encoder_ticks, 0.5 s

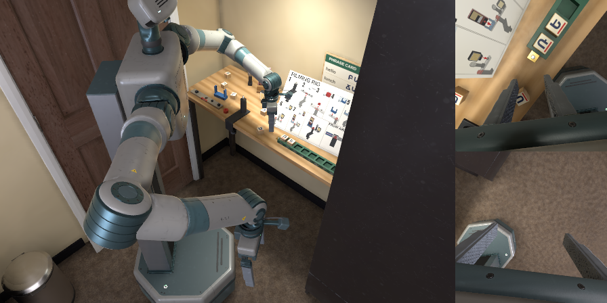R joints 2 109 -30 133 81 -54 56, 356 -506 285, 8 -2 -100, -26 -96 0, 128. L joints 41 57 -70 111 57 -78 50, 482 342 79, 3 0 -100, -4 -100 0, 50. Torso joints 890. Base. Camera 316 -1027 1249, -3 71 -70, 100 0 -4
2071,3289,1704,3556,2975,1434,2686,128,2519,2702,1255,3313,2699,1166,2621,50,890,0,0,2048

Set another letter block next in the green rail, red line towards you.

2069,3287,1707,3555,2974,1432,2686,128,2452,2773,1281,3363,2699,1190,2840,50,890,0,0,2048
